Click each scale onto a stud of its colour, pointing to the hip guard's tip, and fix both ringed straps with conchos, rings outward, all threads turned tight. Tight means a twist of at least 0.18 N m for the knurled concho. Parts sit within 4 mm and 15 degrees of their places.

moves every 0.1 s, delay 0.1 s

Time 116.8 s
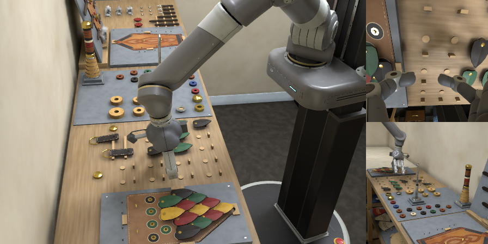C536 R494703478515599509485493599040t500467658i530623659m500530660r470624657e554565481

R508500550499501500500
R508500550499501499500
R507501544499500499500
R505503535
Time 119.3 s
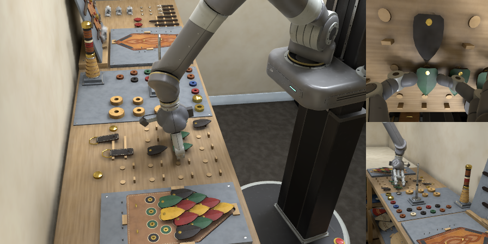C536 R498713505515599506485496599034t500470658i530620661m500527660r470622659e544564491

R500499500m500498499r500494505
R500498500i500501499r500497502
R500497500
R500490497
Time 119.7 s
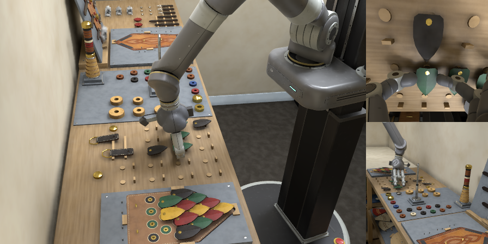C536 R498713505515599507485496599034t500470658i530619662m500527660r470615665e544564491

R500478493i500499501
R499474482i500498502
R498481467501500500500
R497491455i500500499
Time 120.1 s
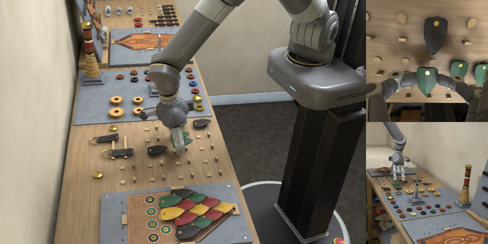C536 R498703497515599507485496599034t500470658i530618663m500527660r470614666e551559490

R497498449501500500500
R497500450501500500500
R497500450501500500500
R497500450502500500500
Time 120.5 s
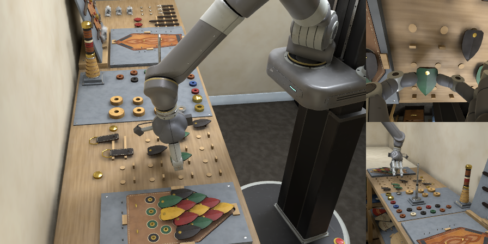C536 R496703475515599509485493599034t500470658i530614666m500527660r470614666e556565480

R497500450
R497500450501500501500
R497500450501500501500
R497501450501500500500
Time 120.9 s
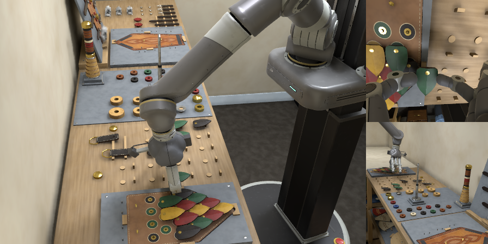C536 R495703453514598512485490598034t500470658i530614666m500527660r470614666e558574471

R497501450501500500500
R496500451501500501500
R497500451
R498501456500500500500
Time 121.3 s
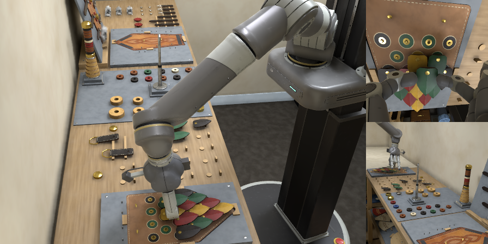C536 R494703431514598514485488598034t500470658i530614666m500527660r470614666e558586464

R498504466501500500500
R498504479
R500502491
hold
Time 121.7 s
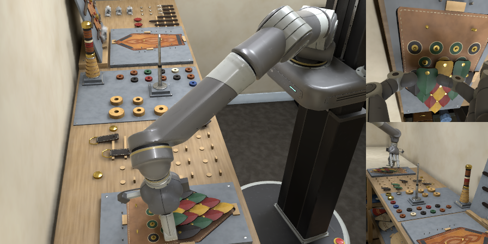C536 R493704420514598516485486598034t500470658i530614666m500527660r470614666e556594462

hold
hold
R499505500
R499510500499499500500
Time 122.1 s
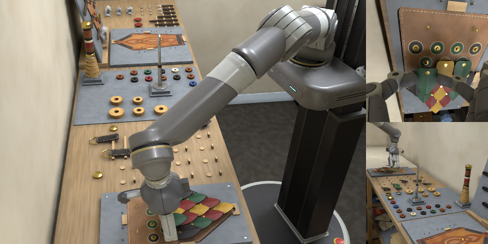C536 R493705420514598515485487598034t500470658i530614666m500527660r470614666e556594462

R499512500
R500509500
R500506500500500501500
R500504500
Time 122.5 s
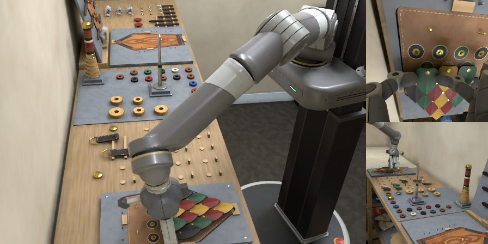C536 R493709420513598515484488598034t500470658i530614666m500527660r470614666e556597461

hold
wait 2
Ri500503498m500499500r500503498
Rt500500499i500501500m500499500r500501500
Rt500498500m500502500
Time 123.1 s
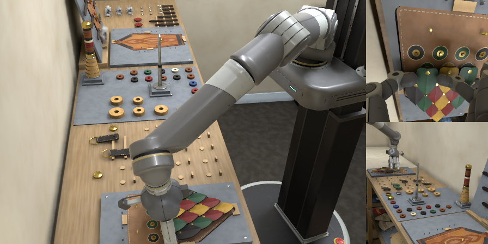C536 R493710420513598515484487598034t500471658i530614666m500528660r470614666e556597461

Rt500497500m500503500
R500500501i500499501r500499501
Ri500506496r500506496
Ri500508494r500508494
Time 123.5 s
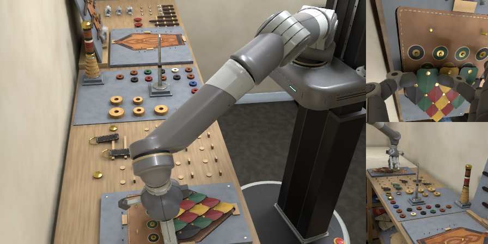C536 R493710421513598515484487598039t500468657i530614666m500530660r470614666e556597461

R500500500i500507494r500507494
R500498500i500506495r500506495
R500494500i500504496
R496492508
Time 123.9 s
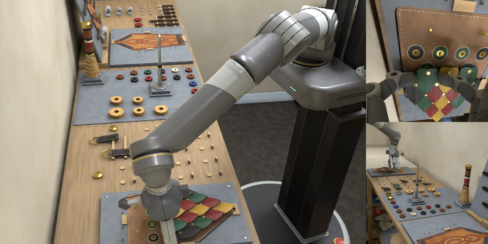C536 R493709421513598515484487598039t500468657i530622659m500530660r470623659e556596461

R489494522500501499500r500501499
R487499524499501499500r500501499
R492506513i500501499
R499511502
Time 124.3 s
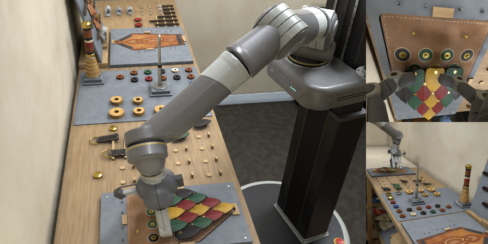C536 R489708428514598514485488598040t500468657i530624657m500531660r470624657e553593464

R501513499
R500516501t500498502
R500519502t500496504
R500519503t500495506
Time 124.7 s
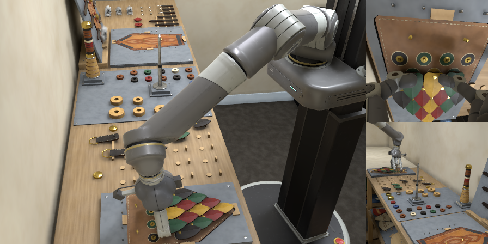C536 R489710427514598512485490598036t500471653i530624657m500531660r470624657e553594464

Rt500493507
Rt500492509
Rt500491510
Rt500490510m500498501
